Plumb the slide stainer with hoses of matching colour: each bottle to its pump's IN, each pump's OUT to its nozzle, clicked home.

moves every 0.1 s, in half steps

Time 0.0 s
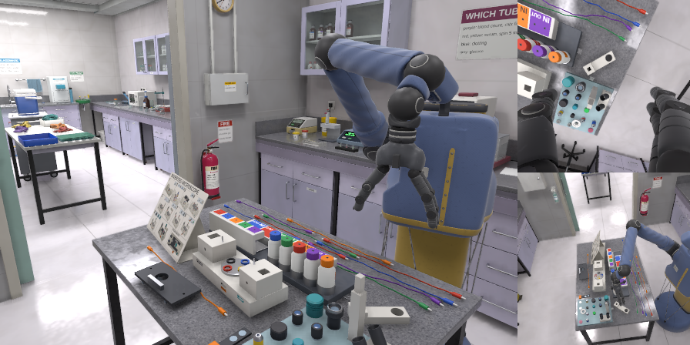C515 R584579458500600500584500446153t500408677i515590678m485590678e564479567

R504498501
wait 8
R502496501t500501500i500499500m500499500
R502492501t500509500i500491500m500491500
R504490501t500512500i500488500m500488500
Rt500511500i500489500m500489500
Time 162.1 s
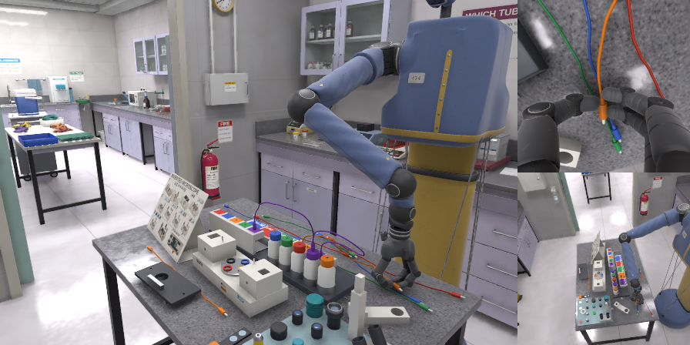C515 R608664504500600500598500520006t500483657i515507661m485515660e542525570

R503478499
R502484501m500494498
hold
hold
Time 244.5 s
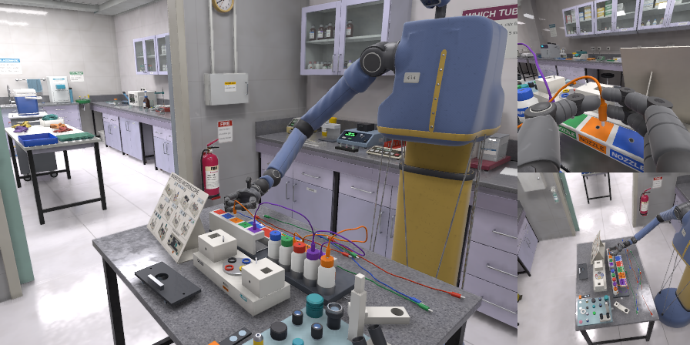C515 R474627587457504410410505543004t500484659i515506661m485514661e565572747

hold
hold
hold
R509500496
R515502492501502498500
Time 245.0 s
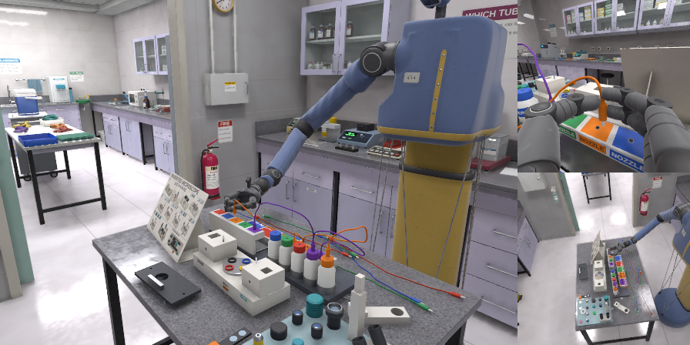C515 R474627587457504410410505543004t500484659i515506661m485514661e566572747

R513504491
R508506493
R503506495
R502504496
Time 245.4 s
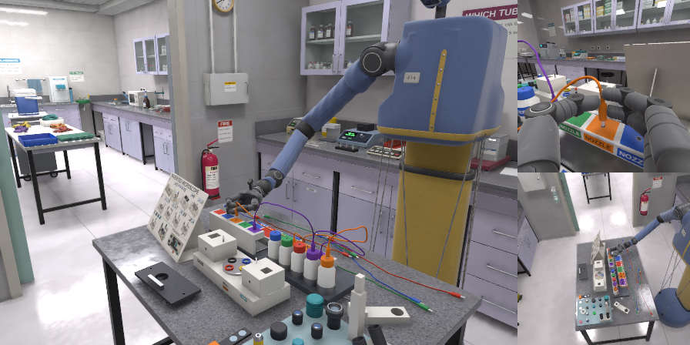C515 R476629585456505410410506544004t500484659i515506661m485514661e567574746

R502502496
R502500496
R502500496
R504502497
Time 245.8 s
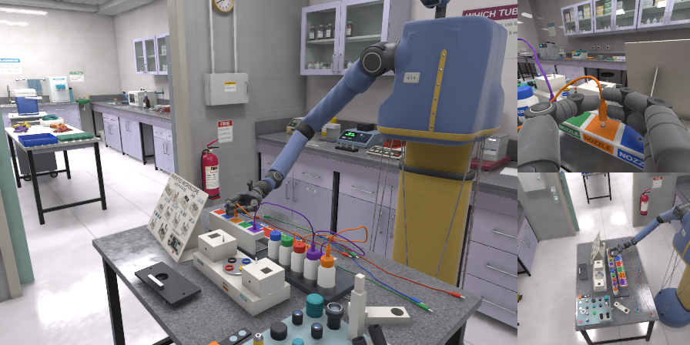C515 R475630584456505410410506544004t500484659i515506661m485514661e567575745

R504502497
R501500498
R501498498
hold
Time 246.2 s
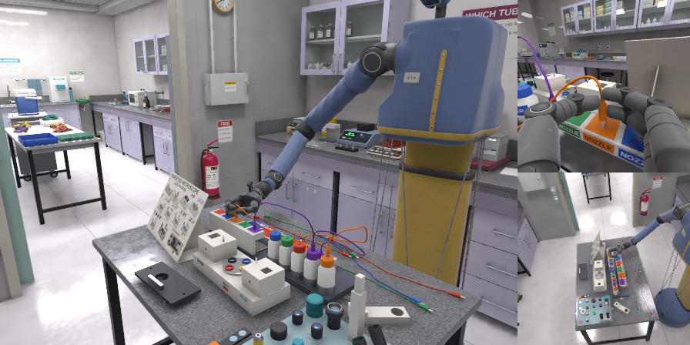C515 R475631584456505410410506544004t500484659i515506661m485514661e567576745

hold
R503498499
R501500498
hold
R501498498
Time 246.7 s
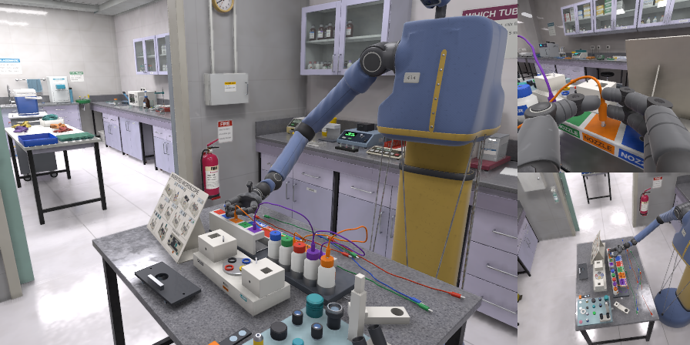C515 R475631583456505410410506544004t500484659i515506661m485514661e567576744

R503498499
hold
hold
Rt500507497i500495497
Rt500507496i500494496m500493496
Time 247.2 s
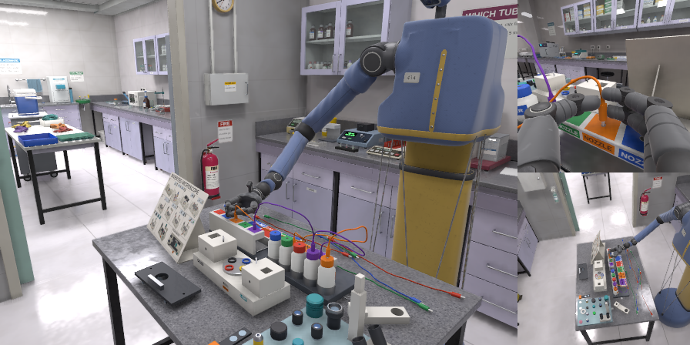C515 R475631583456505410410505544004t500484659i515506661m485514661e567576744

R504500505t500511494i500491494m500490495
R507504508t500514492i500489493m500488494
R508504511
R506506510
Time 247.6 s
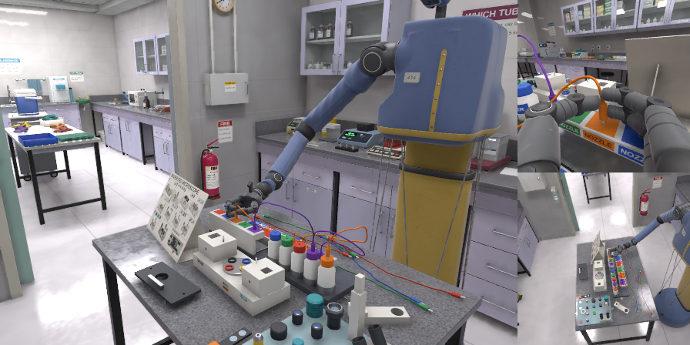C515 R475631584456505410410505544003t500484659i515505660m485514661e567576745

R507508508m500487493
R507508508
hold
hold
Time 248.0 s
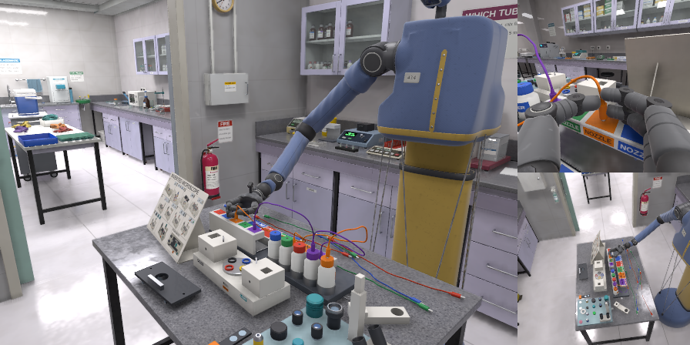C515 R476632585456504410410506544003t500484659i515504659m485514662e568576745

hold
R504510505
R504518505
R506522505
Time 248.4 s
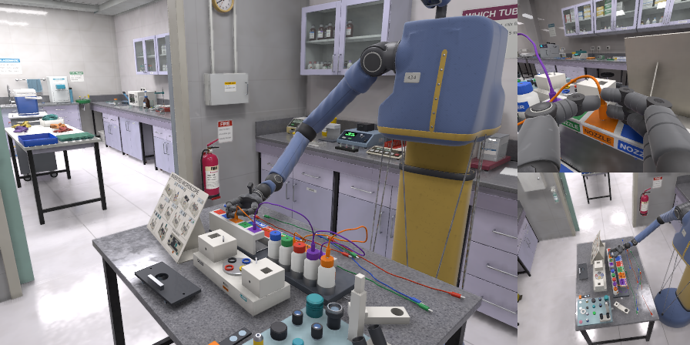C515 R476633585456504410410505544003t500484659i515504659m485514662e568577744

R506526505
R506526505
hold
hold
R507518508
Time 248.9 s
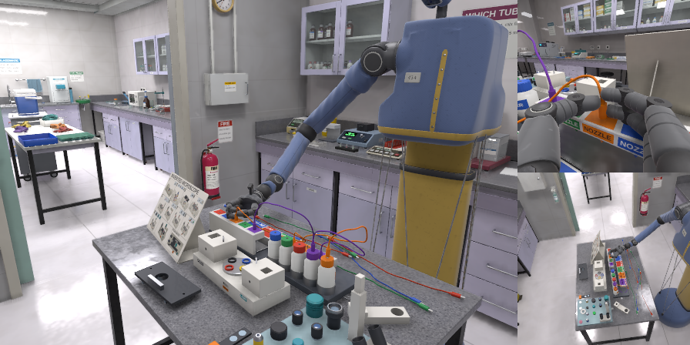C515 R476634585456504410410505544003t500484659i515504659m485514662e568577744

R505508507
R506498505e494490508
R506496505e495492506
hold
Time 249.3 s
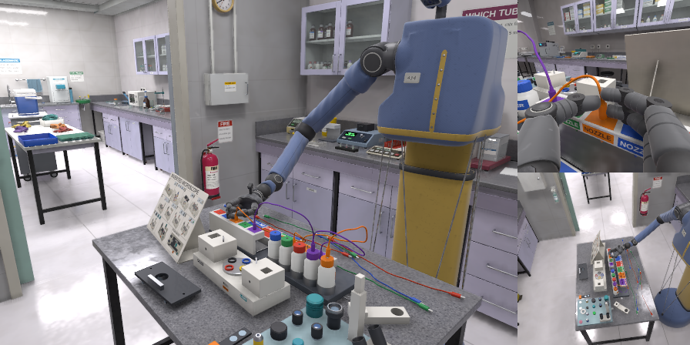C515 R476634585456505410410506544003t500484659i515504659m485514662e567576745

hold
R505496503t500513493i500492496m500488493
R504496500t500506496i500500498m500494495
Rt500499499i500510500m500501497
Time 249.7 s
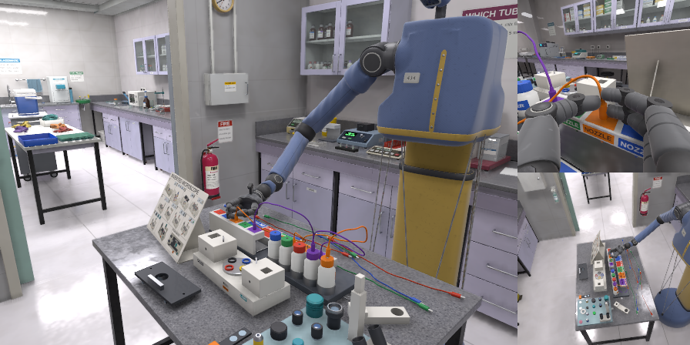C515 R476634585456505410410506544004t500484659i515506659m485515662e568576745

Rt500497500i500513501m500503498
Rt500497500i500512501m500503498
R503494504t500497500
R504492506i500502500m500501499
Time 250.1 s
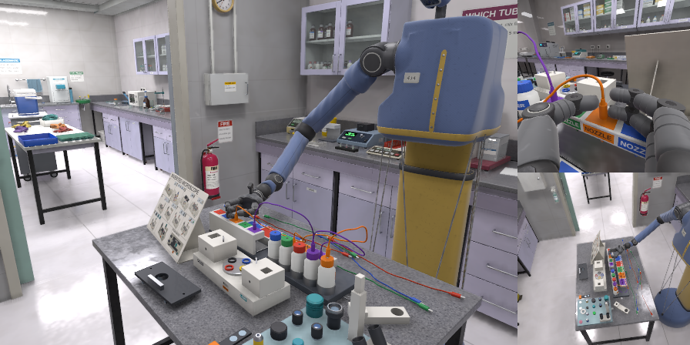C515 R476633586456505410410506544015t500481659i515518660m485518660e567576745

R506492510t500499500
R511490514
R512486520t500496500i500504500m500504500
R514480525503502499500t500494500i500507500m500507500
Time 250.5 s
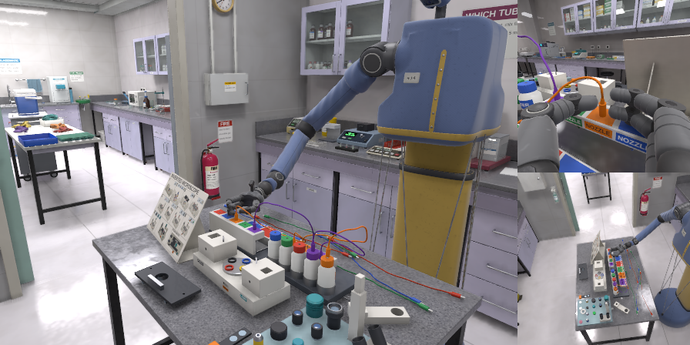C515 R477631589456505410410505544019t500479659i515519660m485520660e568574748

R515476528508502497500i500506500
R511470530519494494500e484440545
R510470532528484489500e473422549
R509474531533476488500e454408542
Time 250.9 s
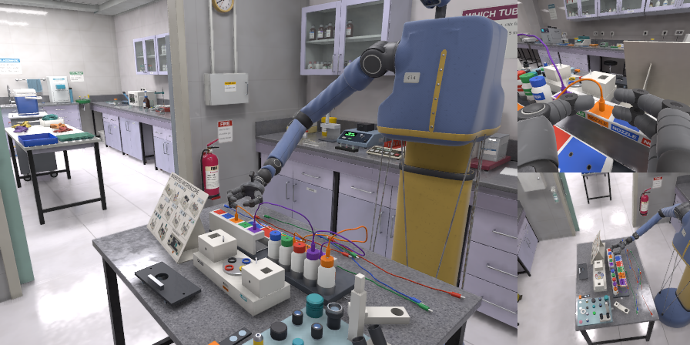C515 R480627596463522410408504539028t500474658i515524660m485525660e566562757

R511484526535470489500e430392527
R515492523535468489500
R521502524536466491500
R526510529537466494500
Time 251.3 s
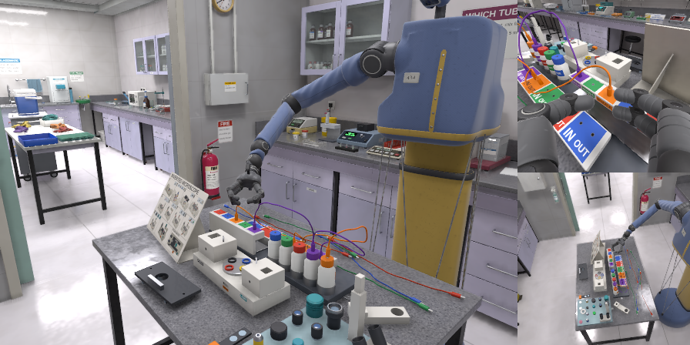C515 R484627601486547413402503518028t500474658i515524660m485525660e550539761

R529512531536466496500
R536518536538466497500
R538520540538464499500
R541524543537464503500
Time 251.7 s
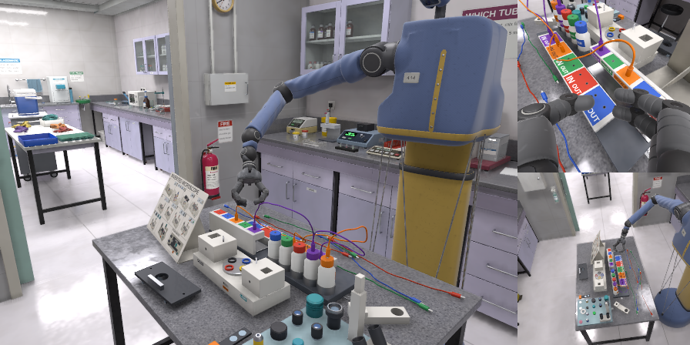C515 R492632610506568427400502494028t500474658i515524660m485525660e538523757

R543528547538464504500
R545530552538464506500
R546528555537464507500
R546530559537464512500
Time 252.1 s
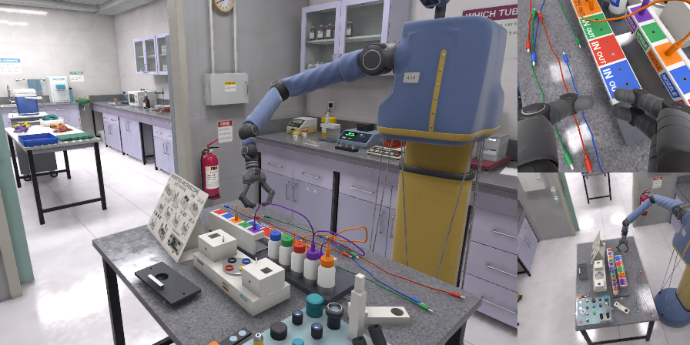C515 R501640622517585450405501470028t500474658i515524660m485525660e533520753

R544530563536464514500
R543528569535464515500
R540528572534464517500
R535526572533464519500
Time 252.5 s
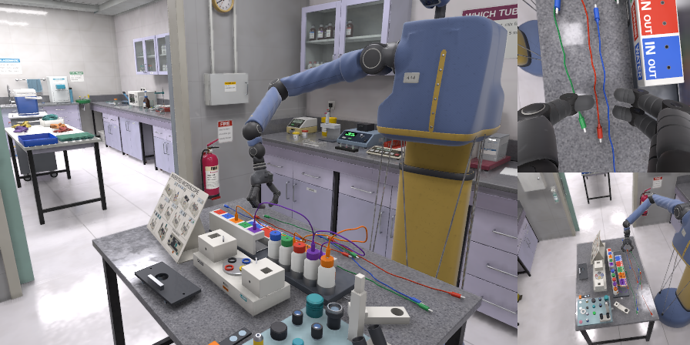C515 R509647638515596476416500446028t500474658i515524660m485525660e531519751

R530524574532464521500
R521522569529464522500
R516522562527466523500
R509520549519476516500
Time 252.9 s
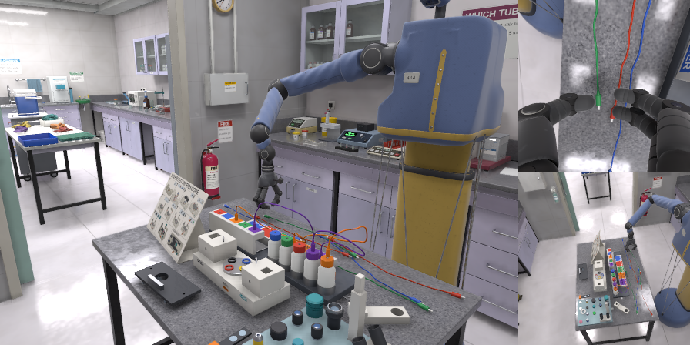C515 R513652652502600497432500427028t500474658i515524660m485525660e531519750

R505520534510488507500
R503518520505494503500
R503512508502496501500
R501504503
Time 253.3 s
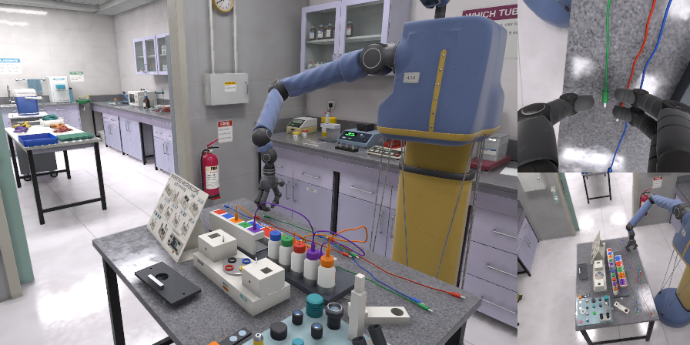C515 R512656656501600500435501424028t500474658i515524660m485525660e531520750

hold
hold
hold
R505508496t500503500i500499500m500499500
R505518491499498502500t500507497i500495498m500496498
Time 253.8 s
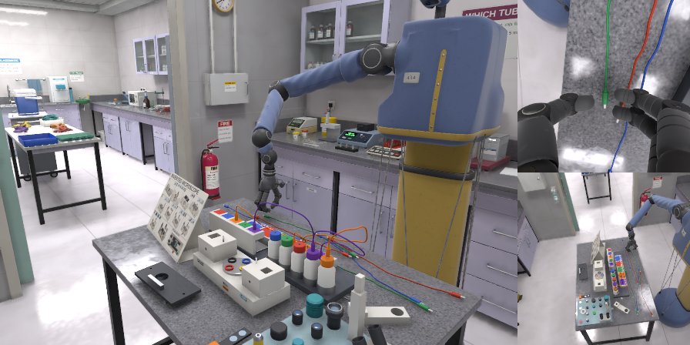C515 R513658656501600500435501424027t500476658i515524660m485525660e531521750

R505526491499496502500t500503500i500499500m500499500
R504530493t500506497i500495498m500496498
R505532496t500509496i500493497m500492497
R504530497t500511494i500491496m500491496
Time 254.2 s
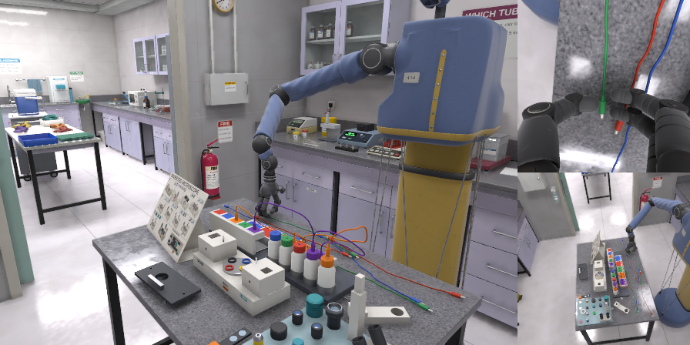C515 R513665654500600500436500423012t500484655i515518657m485519657e532527749

R504526500t500497502i500501501m500501501
R504518500t500491505i500505504m500504504
R502510501t500488508i500506504m500505504
Rt500488509
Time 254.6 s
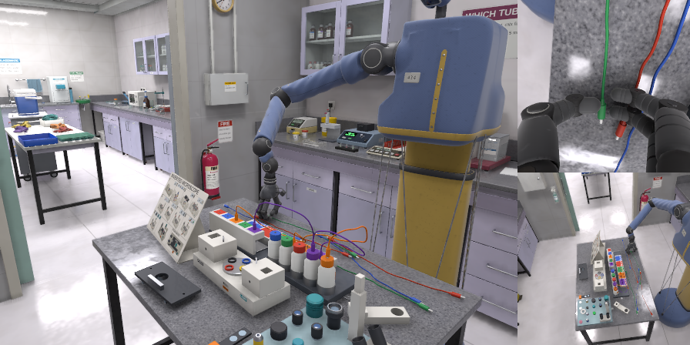C515 R513667654500600500437500423017t500482653i515520660m485520660e533530748

Rt500488510i500501500
Rt500496504
Rt500498502
Rt500499502
Ri500502501m500502501
hold
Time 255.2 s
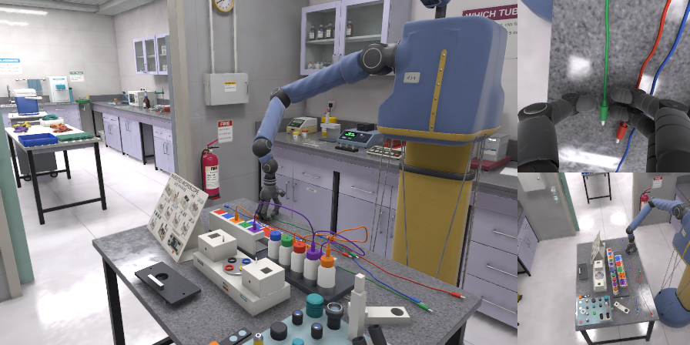C515 R513668654500600500437500423021t500477658i515520659m485520659e533530748

Rt500503501i500497501m500497501
Rt500505501i500496501m500496501
hold
Rt500504500i500495500m500495500
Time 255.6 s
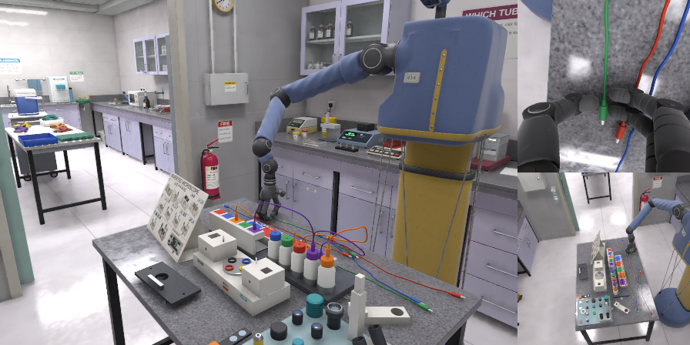C515 R513668654500600500437500423014t500481658i515517660m485517660e533530748

Rt500503500i500495500m500495500
Rt500503500m500495500
Rt500503501i500496501m500496501
Rt500498501i500496501m500501501
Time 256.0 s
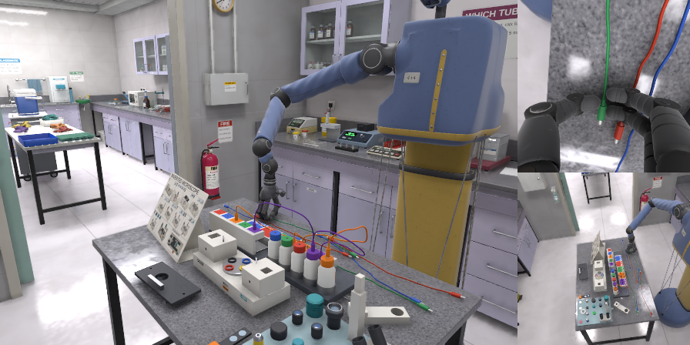C515 R513668654500600500437500423007t500483658i515513660m485514660e533530748

Ri500496500
Ri500495500m500501500
Ri500495500
hold
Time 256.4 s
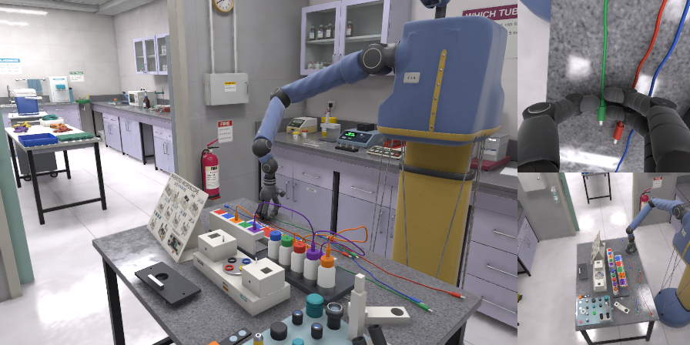C515 R513668654500600500436500423007t500482658i515508659m485514659e533530748

Ri500496501
Ri500496501
Ri500496501
Rt500502500i500499500m500499500
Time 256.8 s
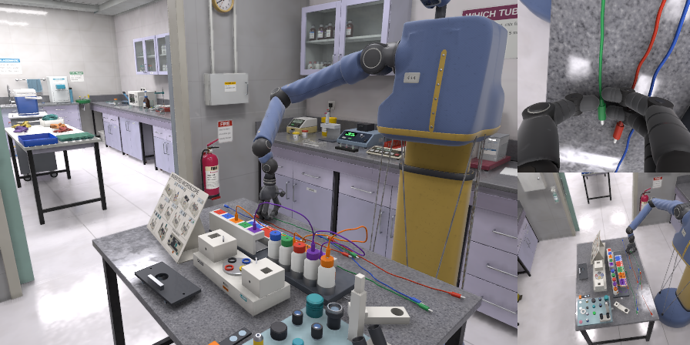C515 R513668654500600500436500423006t500482658i515506660m485514660e533530748

Rt500505498i500498498m500497499
Rt500508497i500496497m500495498
Rt500508497m500494498
R504498502
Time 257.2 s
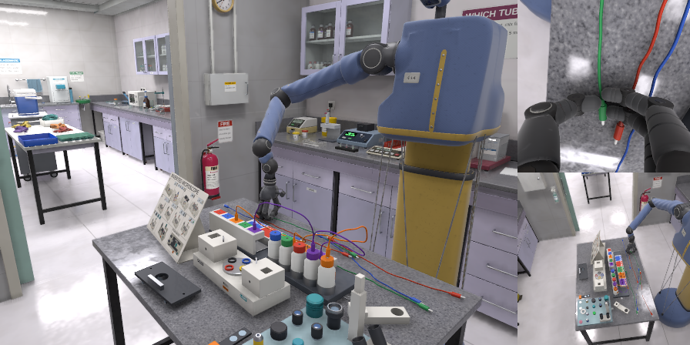C515 R513668654500600500436500423003t500485657i515506659m485514659e533530748

R504492502i500495498
R504486500
R503478499t500505498
R503474499t500503499i500497499m500496499
